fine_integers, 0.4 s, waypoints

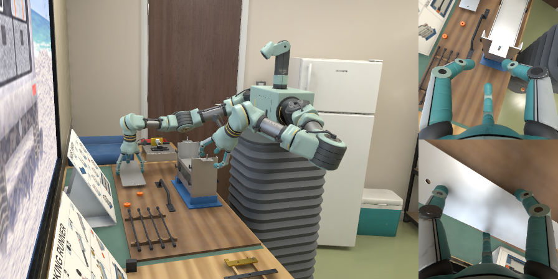R 646 -306 38, 0 -14 -99, 0 99 -14, 124, tips 0 -83 146, 56 28 151, -59 29 152. L 404 219 240, 22 -62 -75, -69 -64 33, 56, tips 0 36 146, 31 -18 146, -31 -18 147. Base. Camera 831 1426 611, -31 -92 -23, -95 31 4
64638,-30603,3825,-43,-31325,2173,12414,0,-8284,14647,5568,2761,15086,-5854,2875,15158,40402,21895,24027,23652,-8780,6027,5629,0,3648,14635,3102,-1802,14636,-3122,-1807,14652,0,0,0

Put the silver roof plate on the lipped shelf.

64119,-30182,14641,-34,-31386,2094,10881,0,-8234,14621,3696,2512,15182,-4018,2560,15358,40340,21901,24057,23635,-8793,6045,5666,0,3655,14607,3110,-1821,14647,-3149,-1835,14659,-1,-16,-3
